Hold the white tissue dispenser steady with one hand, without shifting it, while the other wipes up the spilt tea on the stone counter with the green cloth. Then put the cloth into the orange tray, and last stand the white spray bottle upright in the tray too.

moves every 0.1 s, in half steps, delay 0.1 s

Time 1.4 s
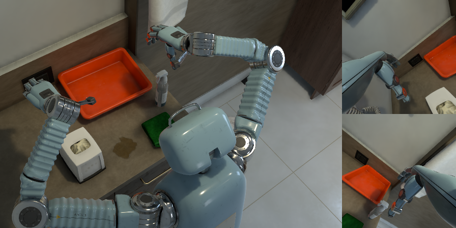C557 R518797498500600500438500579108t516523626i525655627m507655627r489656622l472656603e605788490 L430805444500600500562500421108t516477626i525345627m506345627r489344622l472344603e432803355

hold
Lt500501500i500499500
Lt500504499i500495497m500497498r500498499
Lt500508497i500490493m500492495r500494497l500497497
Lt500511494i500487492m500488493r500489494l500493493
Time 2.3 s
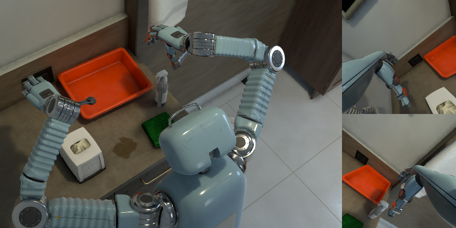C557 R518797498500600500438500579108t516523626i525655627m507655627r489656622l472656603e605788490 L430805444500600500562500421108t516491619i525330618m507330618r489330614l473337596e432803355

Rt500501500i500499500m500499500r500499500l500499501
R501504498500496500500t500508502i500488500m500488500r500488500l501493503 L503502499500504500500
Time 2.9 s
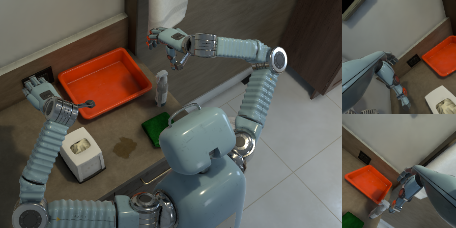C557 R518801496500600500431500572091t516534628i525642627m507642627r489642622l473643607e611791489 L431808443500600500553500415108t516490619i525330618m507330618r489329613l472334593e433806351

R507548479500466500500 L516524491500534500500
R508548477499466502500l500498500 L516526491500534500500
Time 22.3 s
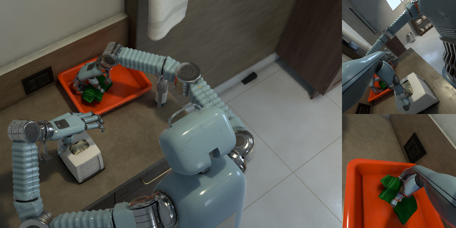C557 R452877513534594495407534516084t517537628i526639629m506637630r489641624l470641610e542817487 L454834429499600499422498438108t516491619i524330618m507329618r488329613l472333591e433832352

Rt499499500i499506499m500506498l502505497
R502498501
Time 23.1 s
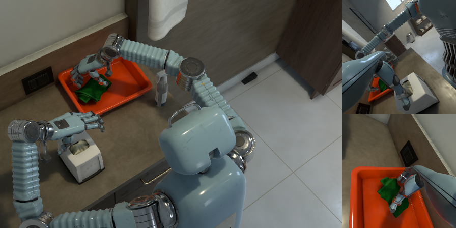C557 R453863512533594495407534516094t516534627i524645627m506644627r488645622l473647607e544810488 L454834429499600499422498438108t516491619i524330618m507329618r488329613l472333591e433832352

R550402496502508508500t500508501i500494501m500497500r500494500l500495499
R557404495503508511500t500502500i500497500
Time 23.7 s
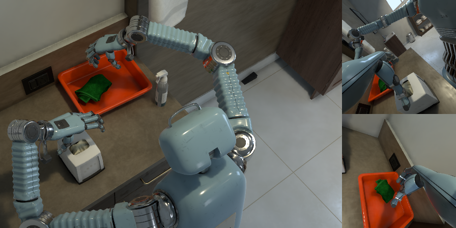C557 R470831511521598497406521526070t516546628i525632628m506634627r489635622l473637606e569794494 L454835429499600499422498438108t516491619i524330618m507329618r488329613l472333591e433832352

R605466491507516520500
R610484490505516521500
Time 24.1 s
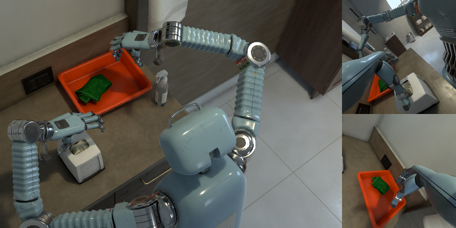C557 R495823509503600502408502540072t516545628i525634628m506634627r489635622l473637606e606791491 L454835429499600499422499438108t516491619i524330618m507329618r488329613l472333591e433832352

R611502488507516520500
R604502489506514519500
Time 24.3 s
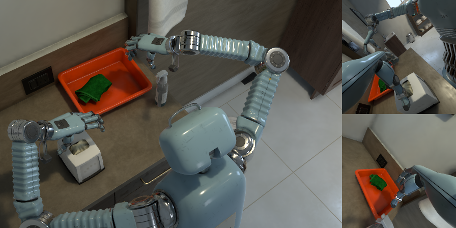C557 R507823508495600506411493546073t516545628i525634628m506634627r489635622l473637606e622791484 L454835429499600499422499438108t516491619i524330618m507329618r488329613l472333591e433832352

R579502489503512515500
R549502493501508507500
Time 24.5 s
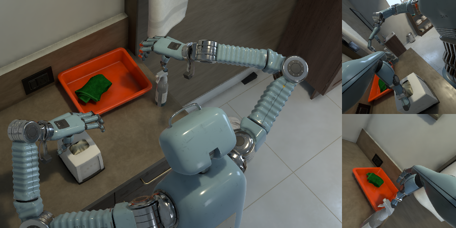C557 R515823508489599508414486549073t516545628i525634628m506634627r489635622l473637606e628791479 L454834429499600499422499438108t516491619i524330618m507329618r488329613l472333591e433832352

R524502497499504502500
L500500500
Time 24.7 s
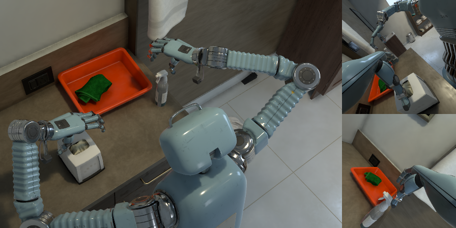C557 R521823507485598510416482552073t516545628i525634628m506634627r489635622l473637606e634790473 L454834429499600499422498438108t516491619i524330618m507329618r488329613l472333591e433832352

hold
hold
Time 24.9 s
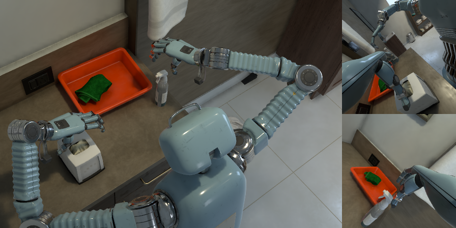C557 R522823507485598509417483553073t516545628i525634628m506634627r489635622l473637606e635790473 L454834429499600499422498438108t516491619i524330618m507329618r488329613l472333591e433832352

R500510500t500499500r500498500l500499500
R500526500t500502500i500498500m500499500
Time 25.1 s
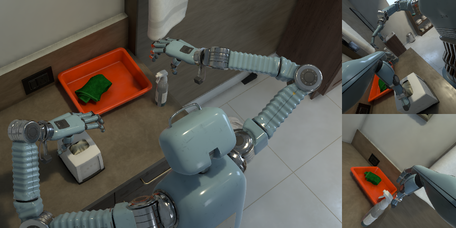C557 R522823507485598509417483553073t516545628i525634628m506634627r489634622l473637606e635790473 L454834429499600499422498438108t516491619i524330618m507329618r488329613l472333591e433832352

R502548501t500499500i501500500m501500500
R502566501t500503500i500498500m500498500
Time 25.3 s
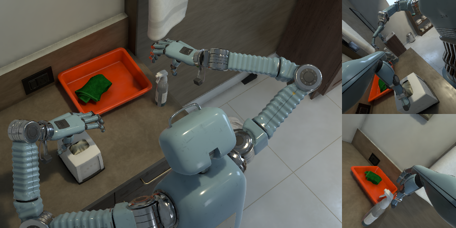C557 R522827507485599509417483553072t516545628i525633628m506633627r489633622l473636606e635791473 L454834429499600499422498438108t516491619i524330618m507329618r488329613l472333591e433832352

R501572498t500499500i500500499m501500500
R501568498t500503500i500497500m500499500
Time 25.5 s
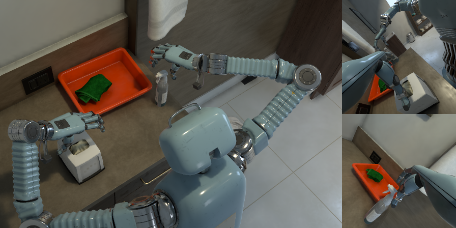C557 R522835507485599509417483553071t516545628i525633628m506633627r489633622l473636606e635792473 L454834429499600499422498438108t516491619i524330618m507329618r488329613l472333591e433832352

R501550498t500500499i500499500
R501532498i500500501
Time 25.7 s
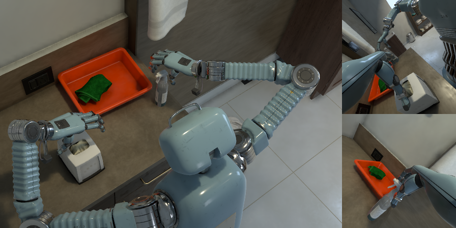C557 R522841507485599509417483553070t516545628i525632627m507633627r489633622l473636606e635793474 L454834429499600499422498438108t516491619i524330618m507329618r488329613l472333591e433832352

R501516498t500499500i500501500
hold
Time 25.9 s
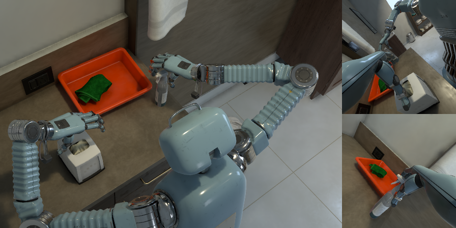C557 R522845507485598509417483553068t516547628i525632628m507633627r489633622l473636606e635794474 L454834429499600499422498438108t516491619i524330618m507329618r488329613l472333591e433832352

hold
Rt500507500i500494500m500494500r500494500l499494500
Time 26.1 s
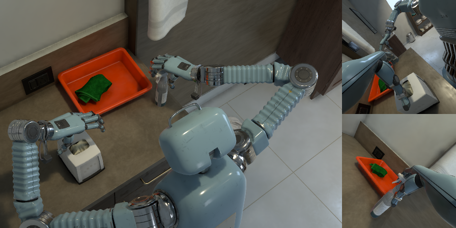C557 R522845507485599509417483553070t516546628i525632627m507633627r489633622l473636606e635794474 L454834429499600499422498438108t516491619i524330618m507329618r488329613l472333591e433832352

Rt500512500i500488500m500488500r500487500l499488500
Rt500512500i500488500m500488500r500488500l500488500
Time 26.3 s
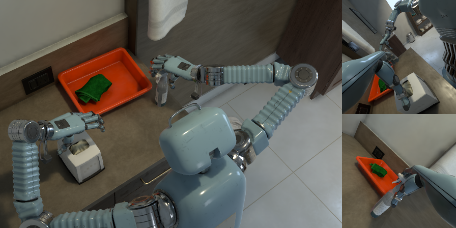C557 R522845507485599509417483553064t516549628i525629627m507629627r489629622l473632606e635794474 L454834429499600499422498438108t516491619i524330618m507329618r488329613l472333591e433832352

Rt500512499i500488500m500488500r500488500l500488500
Rt500511499i500488500m500488500r500488500l500488500
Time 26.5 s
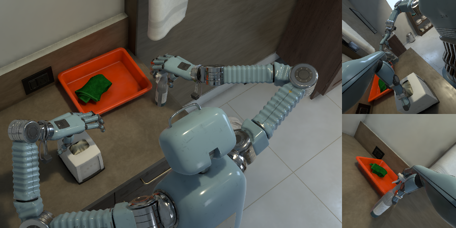C557 R522845507485599509417483553047t516557628i525620627m507621627r489621622l472624606e635794474 L454834429499600499422498438108t516491619i524330618m507329618r488329613l472333591e433832352

Rt500510499i500488500m500488500r500488500l500488500
Rt500509501i500495500m500495500r500495500l500495500
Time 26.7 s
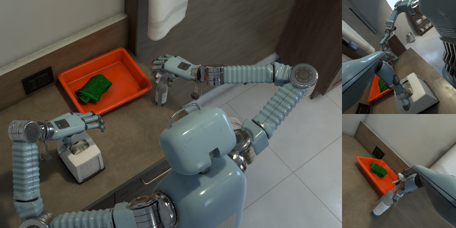C557 R522845507485599509417483553033t516564627i525613627m507613627r489613622l472616606e635794474 L454834429499600499422498438108t516491619i524330618m507329618r488329613l472333591e433832352

Ri500495500r500496500l500496500
Rt500506499i500498499r500497500l500497500
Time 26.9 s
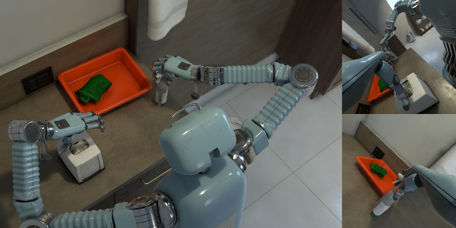C557 R522845507485599509417483553026t516568628i525610628m507611627r489609622l472612606e635794474 L454834429499600499422498438108t516491619i524330618m507329618r488329613l472333591e433832352

Rt501508497i499495499m500497499
Rt501512497i499494499m500495499
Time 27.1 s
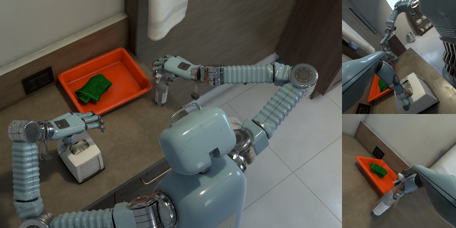C557 R522845507485599509417483553025t516569628i525609627m507611627r489607622l472610606e635794474 L454834429499600499422498438108t516491619i524330618m507329618r488329613l472333591e433832352

hold
Ri499493499r500499500l500499500
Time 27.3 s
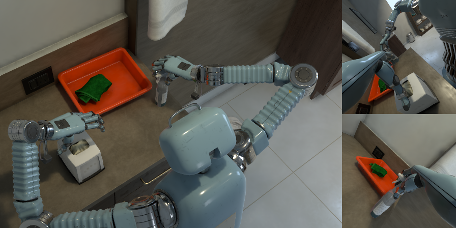C557 R522845507485599509417483553024t516570627i525610628m507611627r489606622l472609606e635794474 L454834429499600499422498438108t516491619i524330618m507329618r488329613l472333591e433832352

hold
Ri499492498
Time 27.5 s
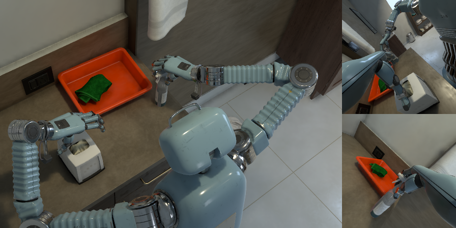C557 R522845507486599509417483553024t516570628i525610628m507611627r489606622l472608606e635794474 L454834429499600499422498438108t516491619i524330618m507329618r488329613l472333591e433832352

R500496500t501506499i499495499m500497499
R500482500t501504499i499497499m500498499
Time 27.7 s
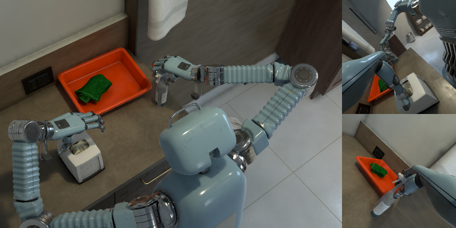C557 R522845507486599509417483553023t516571628i525610628m507611627r489605622l472608606e635794474 L454834429499600499422498438108t516491619i524330618m507329618r488329613l472333591e433832352

R500464500t501503499
R501436498t501507498i500495499m500496499
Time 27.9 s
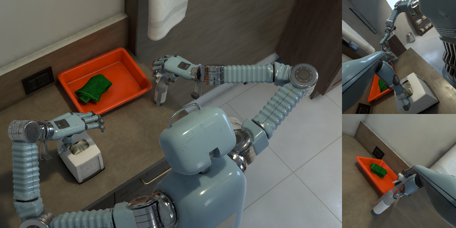C557 R522843507486599509417483553025t516569628i525610627m507611627r489605622l472608606e635793474 L454835429499600499422498438108t516491619i524330618m507329618r488329613l472333591e433832352

R498412499t501511497i499493499m500495499
R488412505t500509498i499494499m500496499
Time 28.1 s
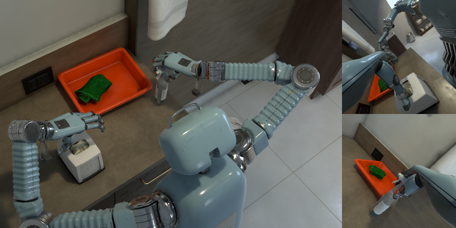C557 R522835507485599509417483553024t516569628i525610627m507611627r489605622l472608606e635791473 L454834429499600499422498438108t516491619i524330618m507329618r488329613l472333591e433832352

R475426512t500507499i499496500m500497500
R449456522t500505499m500498500e454500543
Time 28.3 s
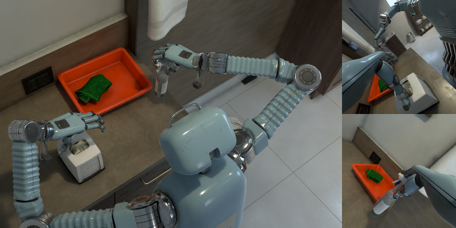C557 R520826508486599509417483553024t516570628i525610627m507611627r489605622l472608606e633791475 L454834429499600499422498438108t516491619i524330618m507329618r488329613l472333591e433832352

R424482534t501507498m500497499
R412496541t501510497i500493498m500495499
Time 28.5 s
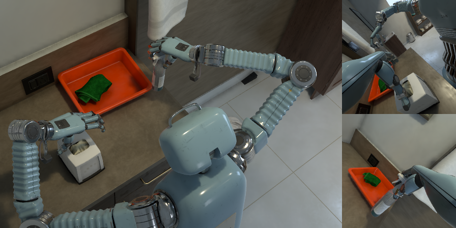C557 R514822511486599508417483553025t516570629i525610628m507611627r489605622l472608606e625792482 L454834429499600499422498438108t516491619i524330618m507329618r488329613l472333591e433832352

R408502543t501511497
R409502541i499492498
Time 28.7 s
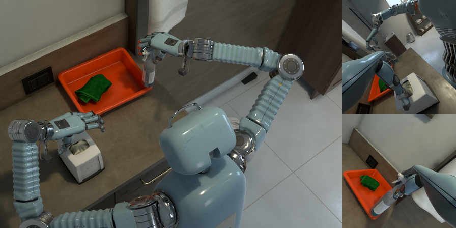C557 R503822515486599508416484553024t516570628i525610627m507611627r489605622l472608606e614793488 L454835429499600499422498438108t516491619i524330618m507329618r488329613l472333591e433832352

R415502538504500502500t501508498i499495499m500497499e415510535
R436502529i499494499m500496499e438504521
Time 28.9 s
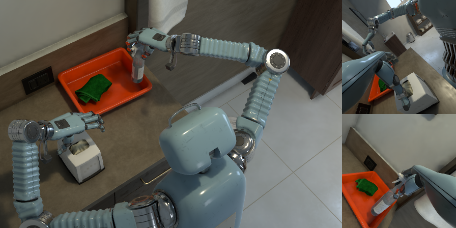C557 R493822520486599508416484552023t516570628i525609627m507611627r489605622l472608606e604794492 L454834429499600499422498438108t516491619i524330618m507329618r488329613l472333591e433832352

R463500518t501511497i499493499m500495499
R484498509
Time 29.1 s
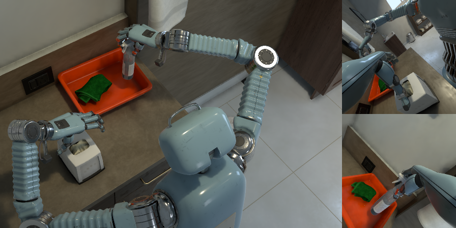C557 R488823522486599508416484552024t516570628i525610627m507611627r489605622l472608606e601795493 L454835429499600499422498438108t516491619i524330618m507329618r488329613l472333591e433832352

hold
hold
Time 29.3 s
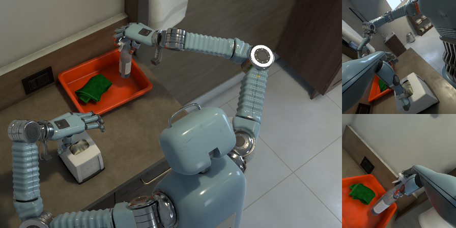C557 R486822523486599509416483552023t516570628i525610627m507611627r489605622l472608606e599795494 L454834429499600499422498438108t516491619i524330618m507329618r488329613l472333591e433832352

hold
R501510498
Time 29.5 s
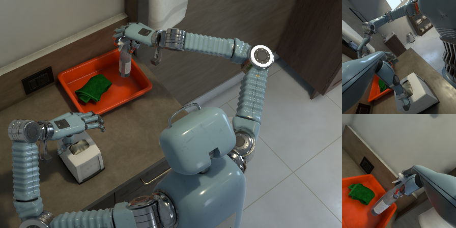C557 R486822523486599509417483552023t516570628i525610627m507611627r489605622l472608606e599795494 L454834429499600499422498438108t516491619i524330618m507329618r488329613l472333591e433832352

R501526498
R503548499
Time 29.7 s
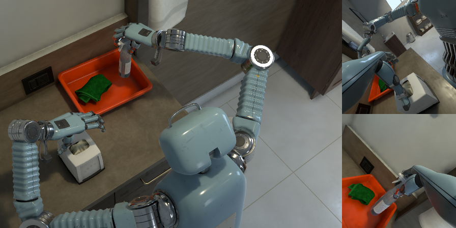C557 R486824523486599509417483552023t516570628i525610627m507611627r489605622l472608606e599796494 L454835429499600499422498438108t516491619i524330618m507329618r488329613l472333591e433832352

R502566501
R501572498
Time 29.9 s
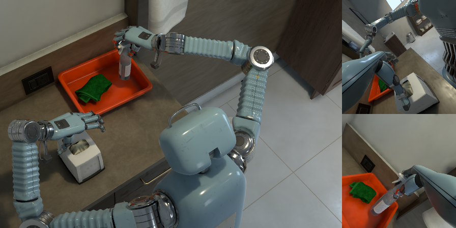C557 R486829523485598509417483552023t516570628i525610627m507611627r489605622l472608606e600798494 L454834429499600499422498438108t516491619i524330618m507329618r488329613l472333591e433832352

R501566498
R501546498
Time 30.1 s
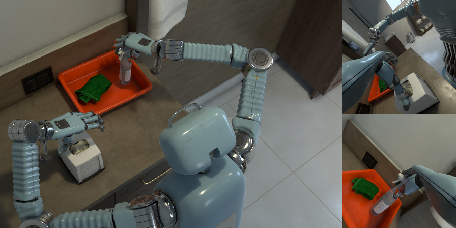C557 R486837524485598509417483552023t516570628i525610627m507611627r489605622l472608606e600801495 L454835429499600499422498438108t516491619i524330618m507329618r488329613l472333591e433832352

R501526498
R501510498
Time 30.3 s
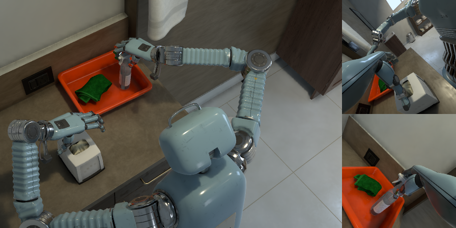C557 R486844523485598509417483552023t516570628i525610627m507611627r489605622l472608606e600805496 L454835429499600499422498438108t516491619i524330618m507329618r488329613l472333591e433832352

hold
hold
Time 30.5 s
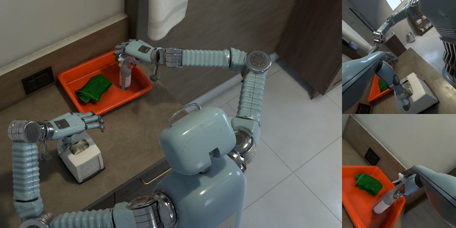C557 R486844523485598509417482552023t516570628i525610627m507611627r489605622l472608606e600805496 L454834429499600499422498438108t516491619i524330618m507329618r488329613l472333591e433832352

R502500501t501506499i499496500m500497500
Rt500499500i500499500m500499500
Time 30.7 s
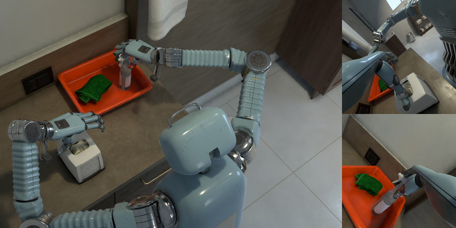C557 R486844523485598509417483552023t516570628i525610627m507611627r489605622l472608606e600805496 L454834429499600499422498438108t516491619i524330618m507329618r488329613l472333591e433832352

Rt500496499i500502500m500502500r500502500l500502500
Rt500495498i500504500m500504500r500505500l500505500
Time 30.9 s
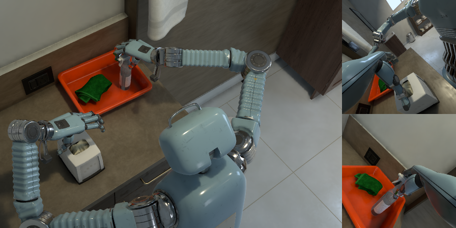C557 R486844523485598509417483552025t515569629i525610627m507611627r489605622l472608606e600805496 L454834429499600499422498438108t516491619i524330618m507329618r488329613l472333591e433832352

Rt500490499i500511500m500511500r500514500l500513499
Rt501483500i500523499m500521500r500520501l501521500
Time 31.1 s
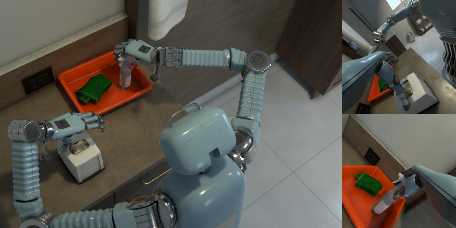C557 R486844523485598509417483552031t516566627i525613627m507614627r489609622l472611606e600805496 L454835429499600499422498438108t516491619i524330618m507329618r488329613l472333591e433832352

Rt501479501i500525500m500525500r500527500l501525500
Rt501485499i500516499m500517499r500519500
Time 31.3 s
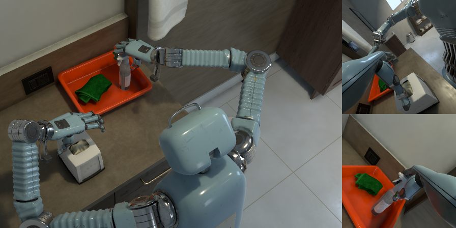C557 R486845523485598509417483552057t516554630i525627627m507628628r489623623l473626606e600805496 L454835429499600499422498438108t516491619i524330618m507329618r488329613l472333591e433832352

Rt500490498i500506500m500506500r500512499l500508500
Rl499505500
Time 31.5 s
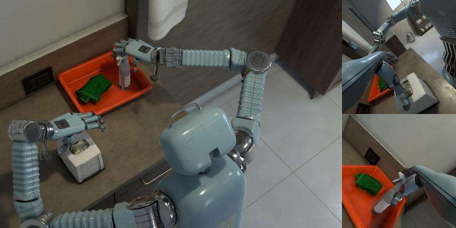C557 R486845523485598509417483552078t516544628i525638627m507639627r489636623l473638606e600805496 L454835429499600499422498438108t516491619i524330618m507329618r488329613l472333591e433832352

R501490498m500499500
R501476498
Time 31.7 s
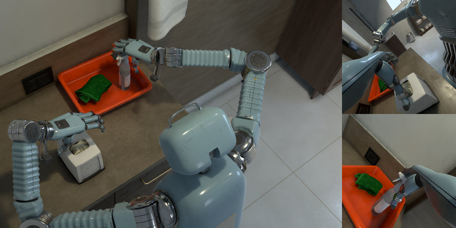C557 R486844523485598509417483552080t516541628i525638627m507639628r489638622l473639606e600805496 L454834429499600499422498438108t516491619i524330618m507329618r488329613l472333591e433832352

R501452498t500499500e500472496
R504424497
